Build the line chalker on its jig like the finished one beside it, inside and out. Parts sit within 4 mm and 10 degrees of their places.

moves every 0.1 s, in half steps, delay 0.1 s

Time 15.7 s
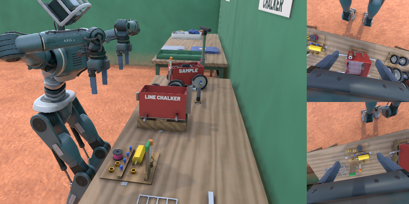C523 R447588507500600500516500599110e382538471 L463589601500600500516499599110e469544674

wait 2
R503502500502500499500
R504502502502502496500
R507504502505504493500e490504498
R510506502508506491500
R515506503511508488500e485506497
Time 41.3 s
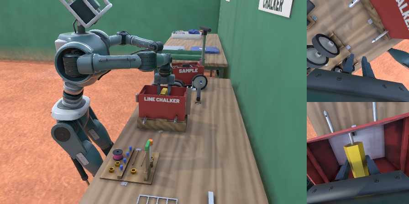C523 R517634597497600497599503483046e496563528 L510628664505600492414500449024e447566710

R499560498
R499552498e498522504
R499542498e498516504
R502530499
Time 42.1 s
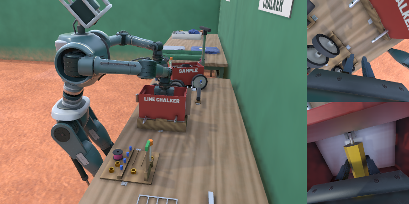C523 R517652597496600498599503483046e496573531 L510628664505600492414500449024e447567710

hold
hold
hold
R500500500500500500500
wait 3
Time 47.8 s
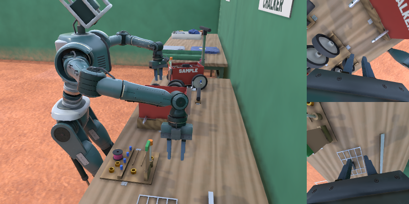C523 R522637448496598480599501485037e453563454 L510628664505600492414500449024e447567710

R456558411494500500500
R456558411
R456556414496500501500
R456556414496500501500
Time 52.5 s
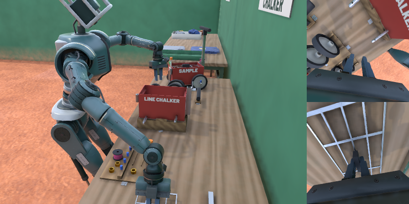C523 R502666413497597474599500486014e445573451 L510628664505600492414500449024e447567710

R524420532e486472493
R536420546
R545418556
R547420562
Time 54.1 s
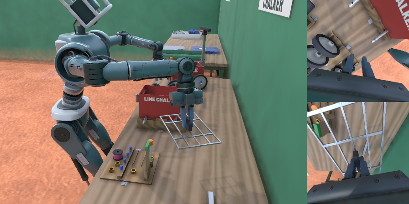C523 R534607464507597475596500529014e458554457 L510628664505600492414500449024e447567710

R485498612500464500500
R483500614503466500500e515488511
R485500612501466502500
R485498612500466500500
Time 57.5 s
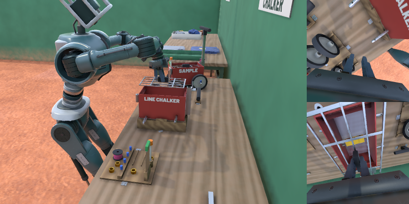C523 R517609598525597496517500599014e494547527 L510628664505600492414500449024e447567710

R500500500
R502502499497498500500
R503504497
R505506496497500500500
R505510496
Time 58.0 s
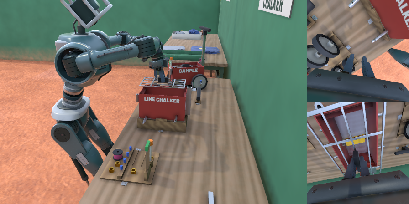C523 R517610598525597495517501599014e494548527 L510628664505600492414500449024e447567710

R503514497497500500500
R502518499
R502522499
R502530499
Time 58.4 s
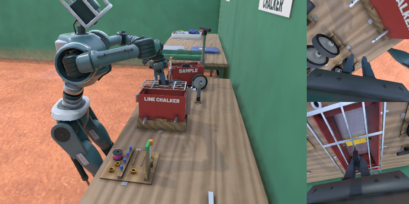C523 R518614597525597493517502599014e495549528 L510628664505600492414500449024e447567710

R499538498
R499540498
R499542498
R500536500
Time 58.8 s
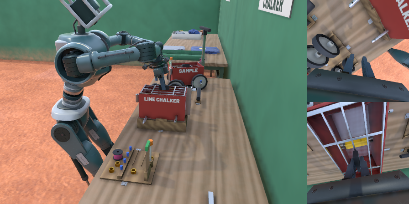C523 R518622597525597493517502599014e495553528 L510628664505600492414500449024e447567710

R500528500
R500516500
R500508500
hold
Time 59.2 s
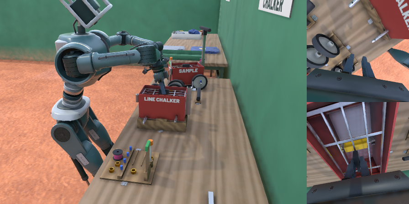C523 R518627597525597494516502599014e496556528 L510628664505600492414500449024e447567710

hold
R500502500500500500514
hold
hold
hold
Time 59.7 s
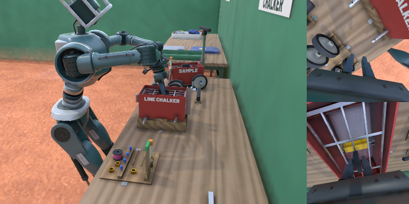C523 R518628597525597494516502599028e496556528 L510628664505600492414500449024e447567710

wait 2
R500494500
R500486500
R500470500
R499454498
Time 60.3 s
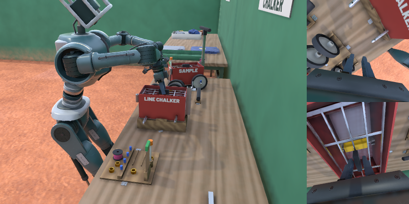C523 R518626597525597494516502599028e496556528 L510628664505600492414500449024e447567710

R495442491500500503500
R487440482501498504500
R475452461501498507500
R465468440502496512532
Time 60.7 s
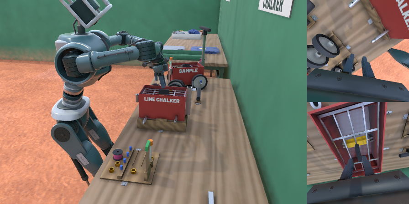C523 R517616595523597494516502599028e495550525 L510628664505600492414500449024e447567710

R453484419501494517500
R445494407503494519500
R442502403503494519500
R440502401501494520500
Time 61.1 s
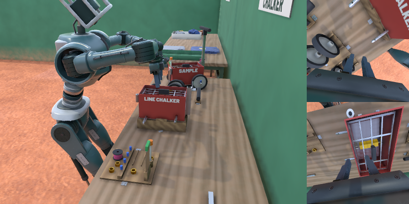C523 R508611580514599497512502599048e493549508 L510628664505600492414500449024e447567710

R439502400501494520500e462508399
R440502401502494521500e453508398
R442504400501494523500
R443508401500494521500
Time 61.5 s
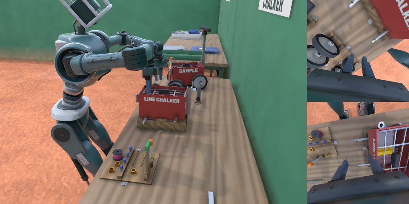C523 R495611560500600499508501600060e485551487 L510628664504600492414500449024e447567710

R445522407500494521500
R448538413500494521500
R454556421500494521500
R457570427500492518500
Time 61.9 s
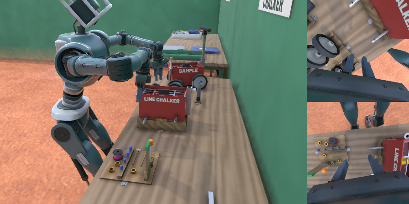C523 R484615541485599500503501600060e473556469 L510628664505600492414500449024e447566710

R460580431500494518500e450538459
R459582433498494520500e453534463
R462584433498494520500e454530468
R460584431498494520500
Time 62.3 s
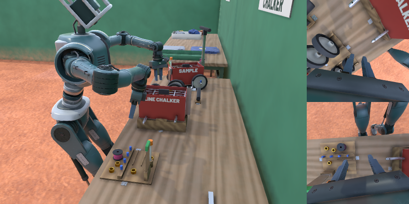C523 R475630527471596499498501600060e462564459 L510628664505600492414500449024e447567710

R460584431498494520500
R462582433498494520500
R465576440499494517500
R469568448499494514500
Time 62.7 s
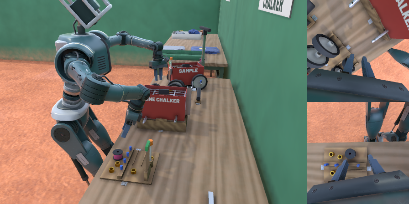C523 R466648513457590497494500600060e454571454 L510628664505600492414500449024e447567710

R478552461499496508500
R485538476500498506500
R495522491
R499512498
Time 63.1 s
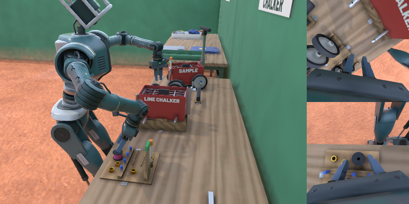C523 R461659504451587496491500600060e451574453 L510628664505600492414500449024e447567710

R501506502
hold
hold
R500500500
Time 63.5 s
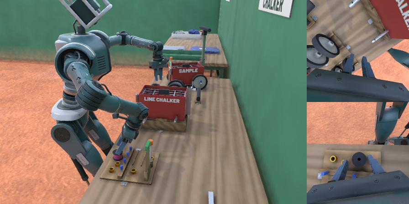C523 R461661504450587495491500600060e451575454 L510628664505600492414500449024e447567710

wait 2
R498504501
R496510501500498503500
R496520501
R496526501500498503500
R496532501501498502500
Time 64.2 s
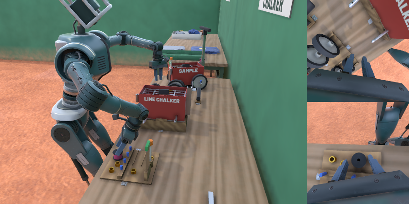C523 R460663504449586495490500600060e453576454 L510628664505600492414500449024e447567710

R496534501e517508511
R498530501e512508508
R501522502500500500500e511506507
R500514500
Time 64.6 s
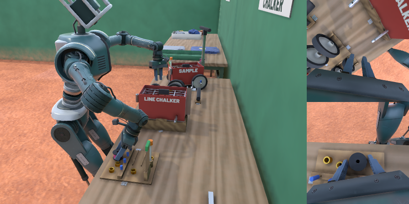C523 R459669505449586495489499599060e455578456 L510628664505600492414500449024e447566710

hold
R498502501
R498502501500500500460
R500500500500500500460
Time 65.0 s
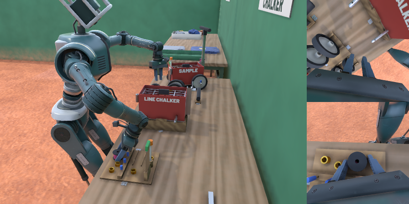C523 R459671505448586495489499599060e456579457 L510628664505600492414500449024e447567710

R500500500500500500460
R500500500500500500460
R500500500500500500490
R500500500500500500490
R500500500500500500490
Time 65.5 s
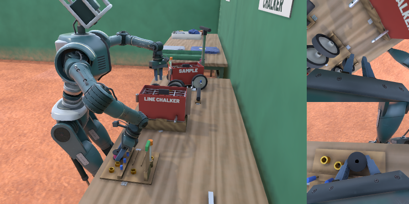C523 R459671505449586495489500599046e456579457 L510628664505600492414500449024e447567710

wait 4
R500496500
R500488500
R500474500
R501462502
R507446505500506500500
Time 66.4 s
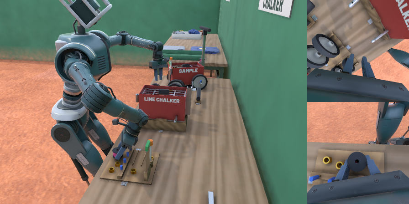C523 R459668505449586495489499599046e455578456 L510628664505600492414500449024e447567710

R515434511500512500500
R529428522501524502500
R545426535501538502500
R560424549501550502500
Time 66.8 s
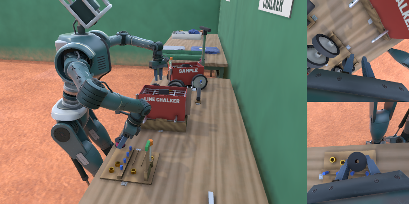C523 R464654508448586501502499600046e452573454 L510628664505600492414500449024e447567710

R569424557500558500500
R574424560500562500500
R577424560501562502500e521478509
R577424560503562500500e522474510
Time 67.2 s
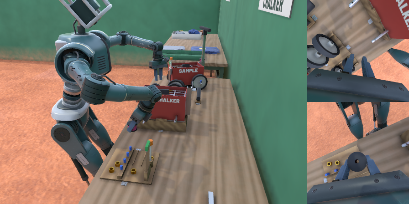C523 R478639520453586521541500591046e455570455 L510628664505600492414500449024e447567710

R579424559503562500500e519476510
R575424557501562502500e522478513
R576424556501562502500e523478515
R580424558502562499500e525474518
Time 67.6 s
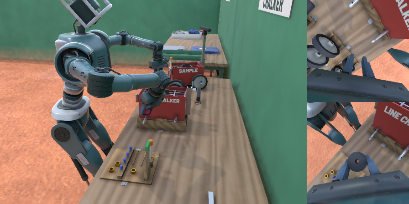C523 R496621533469586541580500560046e461563458 L510628664505600492414500449024e447566710

R579426556502562499500e523468518
R577430560501562502500e532470525
R575442565501562502500e537474532
R576460575502562499500e541468539
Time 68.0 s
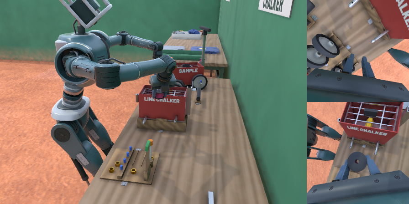C523 R513608546489586550598501520046e467557464 L510628664505600492414500449024e447566710

R572476583502562499500e546468548
R572488591501562502500
R571496594501562502500
R570500595501562502500
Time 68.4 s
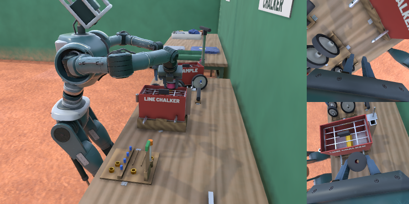C523 R526604561509586550598501481046e475552472 L510628664505600493414500449024e447567710

R570500595500562500500
R569500594500560500500
R569502594500562500500
R569502594500562500500
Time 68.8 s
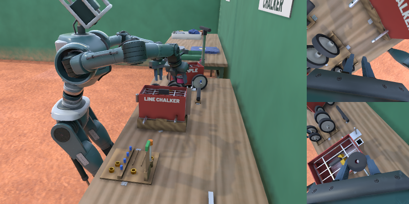C523 R542604583531587539577501437046e488544498 L510628664505600493414500449024e447567710

R567502592500562500500
R562504583500558500500
R553506573500552500500
R539510553500538500500
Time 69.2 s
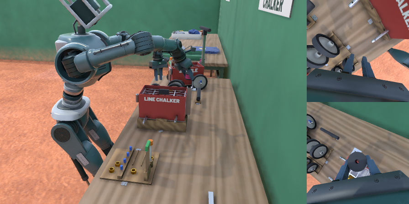C523 R554604599543587525549500413046e493542519 L510628664505600493414500449024e447567710

R526512533500524500500
R514512514500512500500
R505510503
R502508499
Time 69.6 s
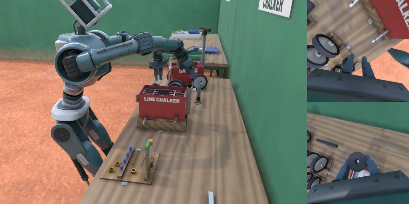C523 R559606605547586518535501406046e493545534 L510628664505600492414500449024e447567710

hold
hold
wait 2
R500502500
R500504500499502498500
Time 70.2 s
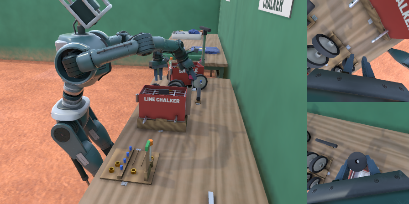C523 R559607605547587518535500406046e493545534 L510628664505600492414500449024e447567710

R500508497
R500510497497500500500
R500512497
R500512500497500500500
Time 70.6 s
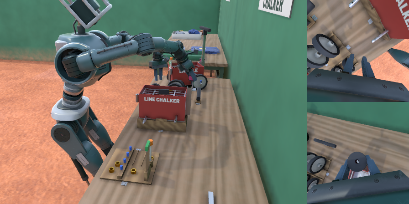C523 R559609605547587516535499406046e493546534 L510628664505600492414500449024e447567710

R500512500
R500512497499500498500
R500512497
R500512497
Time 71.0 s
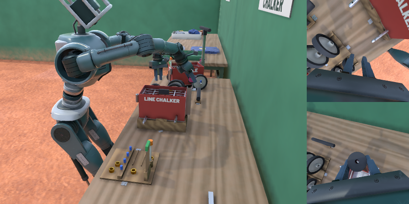C523 R559611605548586516535498406046e493547535 L510628664505600492414500449024e447567710

R500516497497500500500
R500500500500500500500
R502502499498500501500
hold
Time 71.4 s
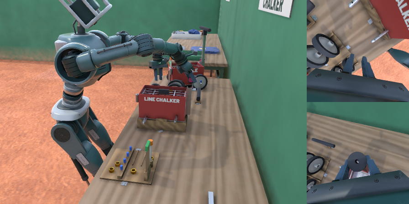C523 R559611605549586516535498406046e493547534 L510628664504600492414500449024e447567710

R500502500498500501500
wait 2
R499504498498500501500
R499508498
R499512498
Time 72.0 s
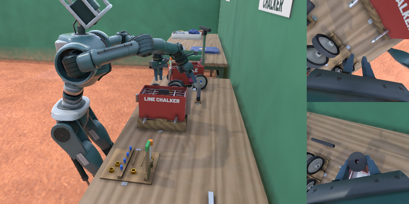C523 R559611605548586515535497406046e493547535 L510628664505600492414500449024e447567710

R499518498
R499520498
R499522498
R499520498
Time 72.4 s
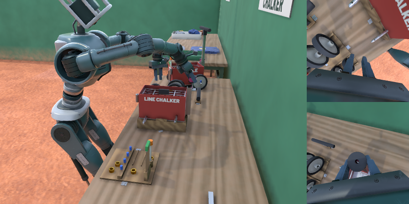C523 R559611605550585516535497406046e493547534 L510628664505600492414500449024e447567710

R499518498
R499516498
R499514498
R499512498
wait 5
R499510498498500504500
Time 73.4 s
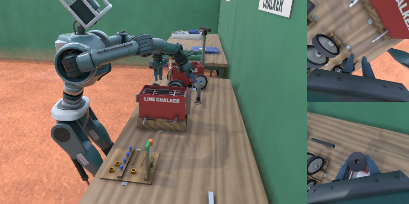C523 R559611605549586515535497406046e493547534 L510628664505600492414500449024e447567710

R500510500
R500510500497500505500
R501510502497500505500
R503512500
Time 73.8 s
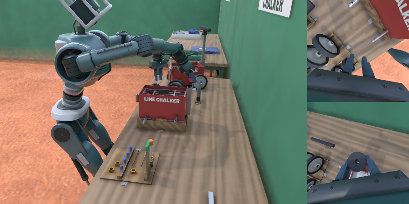C523 R559611605547587515535497406046e493547535 L510628664505600492414500449024e447567710

R503516500498500504500
R503520500
R503524500
R503502500500500500500
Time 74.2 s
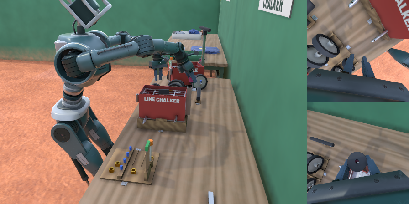C523 R559612605546588514535497406046e493548536 L510628664505600492414500449024e447567710

R500486500500500500500
hold
hold
hold
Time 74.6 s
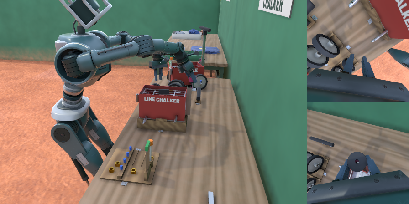C523 R560611605546588514535497406046e493548536 L510628664505600492414500449024e447567710

R500500500
hold
R500502500
R500506500
R500508500
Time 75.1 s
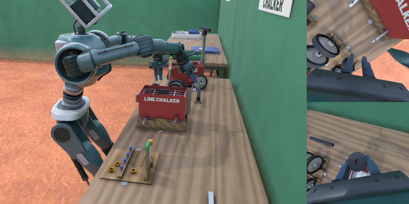C523 R560612605546588514535497406046e493548536 L510628664505600492414500449024e447567710

hold
R500500500
R500496500
R500492500
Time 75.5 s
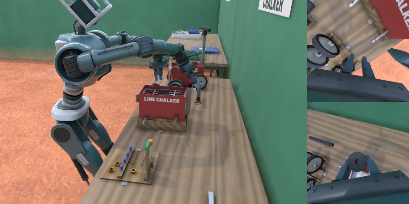C523 R560612605546588514535497406046e493549536 L510628664505600492414500449024e447567710

R500492500
hold
R500498500
hold
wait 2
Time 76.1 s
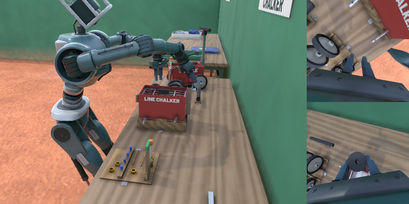C523 R560611605546588514535497406046e493548536 L510628664505600492414500449024e447567710

hold
R500498500
hold
R500496500502500499500
hold
R500500500
R502504499
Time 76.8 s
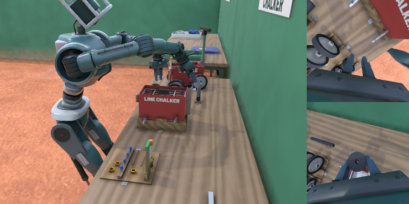C523 R560611605546588514535497406046e493548536 L510628664505600492414500449024e447567710

R502508499
R500510500
R500510500
R500508500
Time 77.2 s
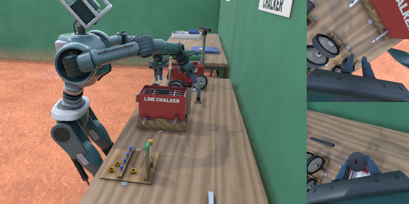C523 R560612605546587515535497406046e493548536 L510628664505600492414500449024e447567710

R500506500
hold
hold
hold
